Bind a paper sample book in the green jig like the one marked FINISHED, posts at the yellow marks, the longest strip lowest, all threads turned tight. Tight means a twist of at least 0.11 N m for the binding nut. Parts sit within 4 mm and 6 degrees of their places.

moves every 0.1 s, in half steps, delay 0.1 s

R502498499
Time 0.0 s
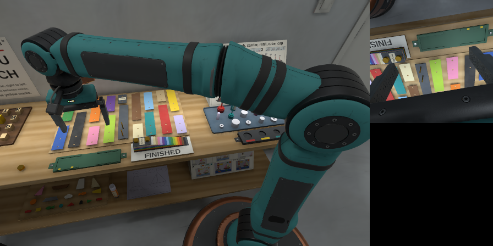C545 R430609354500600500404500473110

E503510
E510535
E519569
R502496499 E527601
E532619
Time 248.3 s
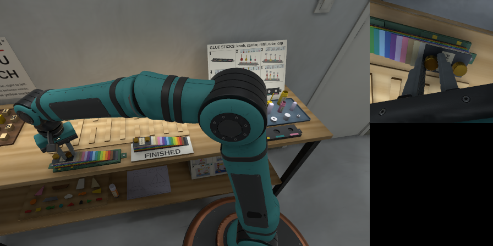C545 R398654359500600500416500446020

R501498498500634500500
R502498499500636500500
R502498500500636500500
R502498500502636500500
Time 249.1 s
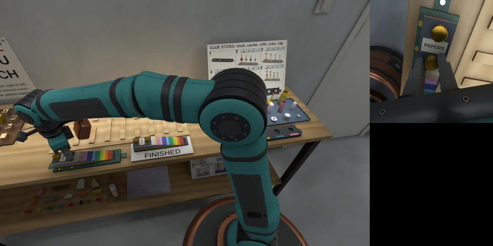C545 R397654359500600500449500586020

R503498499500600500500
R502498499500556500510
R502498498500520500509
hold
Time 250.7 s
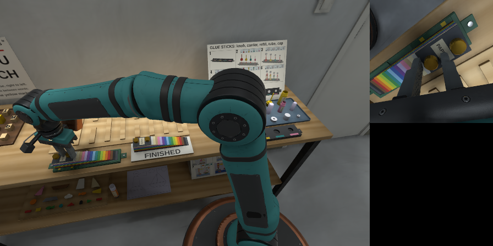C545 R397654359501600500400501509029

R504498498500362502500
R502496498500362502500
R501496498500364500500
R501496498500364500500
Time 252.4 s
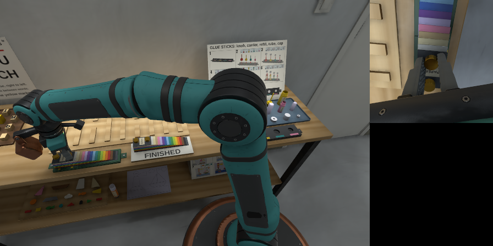C545 R397654359500600500549500413020

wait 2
R503498499500546500500
R503498499500592500500
R503498499500630500500
R503498499500638500500
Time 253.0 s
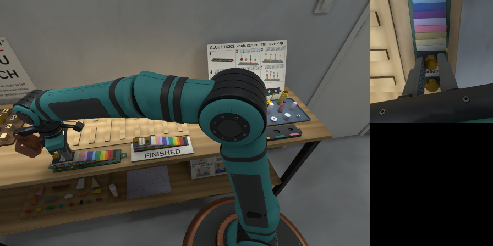C545 R397654359500600500530500405020

R502498498500640502500
R502498498500640502500
R502498499500642500500
R502498499500642500500
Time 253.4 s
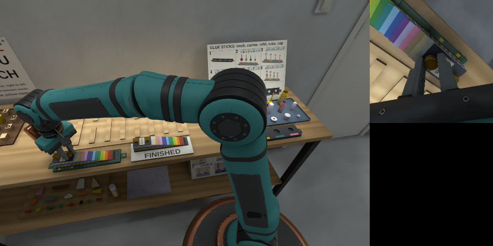C545 R398654359500600500450500413020

R501498499500642500500
R501498498502640501500
R501498498500640500500
R502498498500642500500
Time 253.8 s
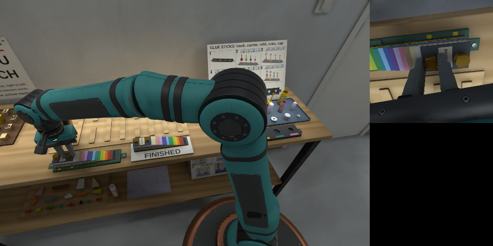C545 R398654359500600500402500479020

R502500498500642500500
R502498500500642500500
R502498499500642500500
R502498499500642500500
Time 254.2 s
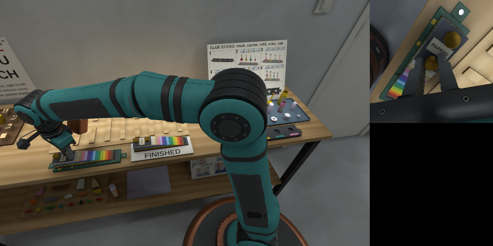C545 R397654359500600500418500558021

R501498499500628500500
R503498499500586500500
hold
hold
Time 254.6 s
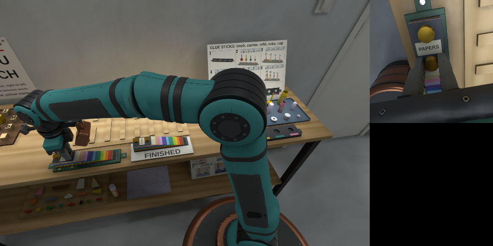C545 R397654359500600500479500598021

hold
hold
R502498498500500500512
hold
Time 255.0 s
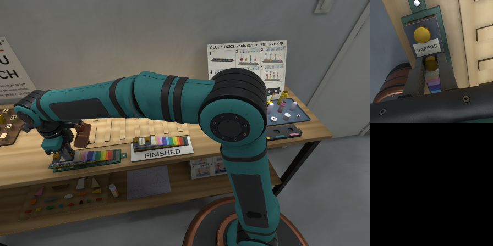C545 R397654359500600500485500599020

hold
R502496498
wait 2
R502474498
R502450498
R502418498
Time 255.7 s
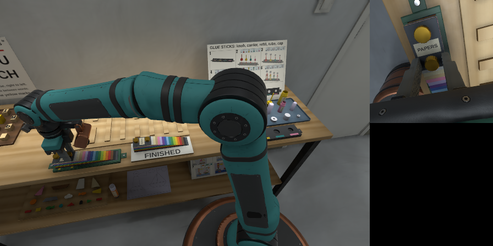C545 R398654359500600500485500599032

R502400498
R500388498
R502388498
R502404498
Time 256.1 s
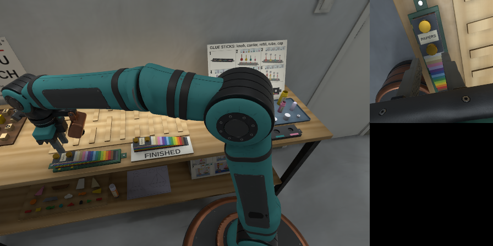C545 R397639359500600500485500599032

R502424498
R502454500
hold
R502492498
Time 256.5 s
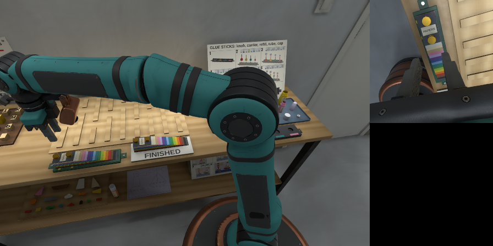C545 R397625359500600500485500599032

hold
hold
hold
hold
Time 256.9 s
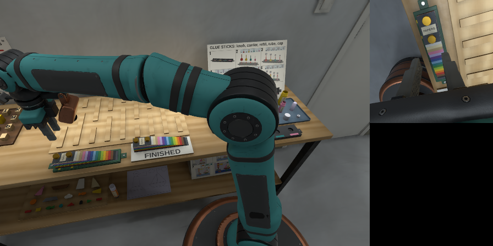C545 R397624359500600500485500599032

hold
hold
hold
hold
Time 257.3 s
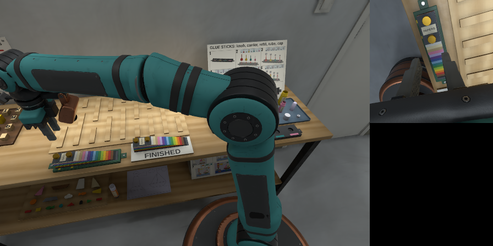C545 R397624359500600500485500599032

done
